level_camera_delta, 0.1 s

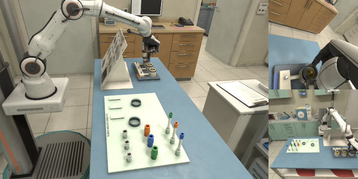R 110 468 1227, 0 100 -1, 45 0 89, 25, tips 22 35 177, 22 101 178, 9 62 100, -14 57 89, -30 56 80. Base. Camera 541, 2 52 86, 100 -4 0

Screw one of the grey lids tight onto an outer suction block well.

R499499500500526500485t501515497i501485497m500500496r500501496l501500497 B500500500
